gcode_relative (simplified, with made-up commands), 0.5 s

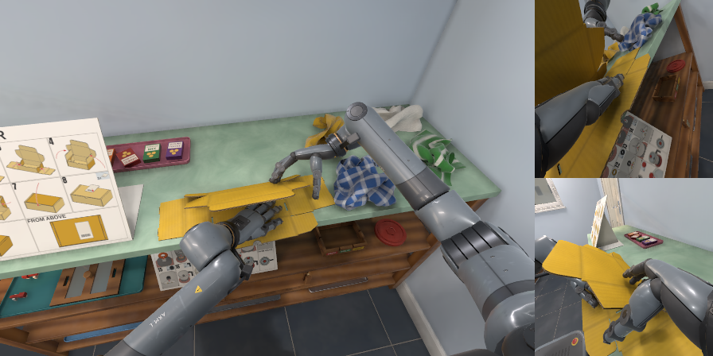R 544 -166 893, -55 45 -70, 62 78 2, 96, tips 17 -13 122, 29 107 123, 6 104 125, -18 105 122. L 472 -50 790, 15 -14 -98, -71 67 -21, 28, tips 57 -103 74, 33 -143 96, 6 -153 102, -22 -144 97. Base. Camera 128 -15 1395, 67 -13 -73, -19 -98 0

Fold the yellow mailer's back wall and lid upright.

T1 G91 G1 X34.9 Y23.9 Z54.9 A-4.2 B16.1 C-24.3 S96.0
T1 M100 (middle) 0.0 4.9 -0.7
T1 M100 (ring) -0.5 4.5 -1.1
T2 G91 G1 X0.0 Y0.0 Z0.0 A0.0 B0.0 C0.0 S13.6
T2 M100 (middle) 0.0 -1.9 -0.2
